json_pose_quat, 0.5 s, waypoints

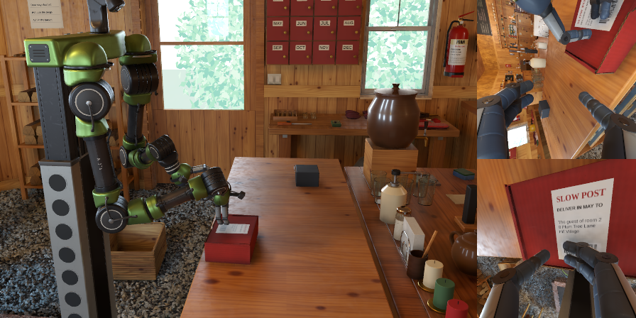R 438 14 919, 4 30 -95, -2 -95 -30, 20, tips 0 -18 145, 12 18 146, -12 19 146. L 364 121 1003, 88 21 -42, -41 -9 -91, 70, tips 0 44 146, 12 -43 146, -12 -43 146. Base. Camera 693 -1566 1650, -12 95 -30, 99 12 -1
{"right": {"position": [0.438, 0.014, 0.919], "rotation": [0.153, -0.988, 0.014, -0.018], "gripper": 0.020, "thumb": [0.000, -0.018, 0.145], "index": [0.012, 0.018, 0.146], "middle": [-0.012, 0.019, 0.146]}, "left": {"position": [0.364, 0.121, 1.003], "rotation": [0.422, -0.660, 0.524, -0.333], "gripper": 0.070, "thumb": [0.000, 0.044, 0.146], "index": [0.012, -0.043, 0.146], "middle": [-0.012, -0.043, 0.146]}, "base": [0.000, 0.000, 0.000]}

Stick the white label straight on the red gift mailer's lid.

{"right": {"position": [0.438, 0.004, 0.925], "rotation": [0.156, -0.987, 0.014, -0.020], "gripper": 0.024, "thumb": [0.000, -0.021, 0.145], "index": [0.012, 0.020, 0.147], "middle": [-0.012, 0.020, 0.147]}, "left": {"position": [0.364, 0.120, 1.002], "index": [0.012, -0.043, 0.147], "middle": [-0.012, -0.043, 0.147]}}
